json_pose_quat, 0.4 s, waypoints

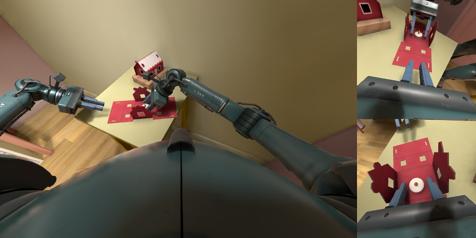R 466 161 20, -9 70 -71, 99 13 0, 52. L 436 347 53, 11 -84 -53, -99 -13 0, 17. Base. Camera 101 1 450, 56 1 -83, 2 -100 0
{"right": {"position": [0.466, 0.161, 0.020], "rotation": [0.287, -0.610, -0.694, -0.253], "gripper": 0.052}, "left": {"position": [0.436, 0.347, 0.053], "rotation": [0.322, 0.656, -0.577, 0.365], "gripper": 0.017}, "base": [0.000, 0.000, 0.000]}

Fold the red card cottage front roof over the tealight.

{"right": {"position": [0.466, 0.158, 0.008], "rotation": [0.261, -0.619, -0.704, -0.232]}, "left": {"position": [0.440, 0.360, 0.049], "rotation": [0.329, 0.652, -0.574, 0.372], "gripper": 0.012}}
